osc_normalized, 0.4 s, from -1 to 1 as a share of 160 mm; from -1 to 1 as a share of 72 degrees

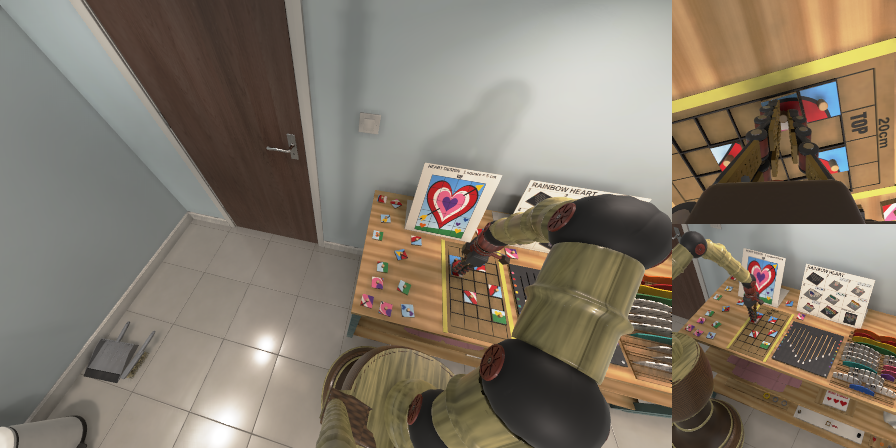R 571 -124 33, 0 0 -100, 100 -9 0, 9. Base. Camera 45 216 905, 52 21 -83, 36 -93 0

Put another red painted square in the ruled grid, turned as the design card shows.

[0.000, -0.001, -0.039, 0.000, 0.000, 0.000, 0.59, 0.000, 0.000, 0.000]
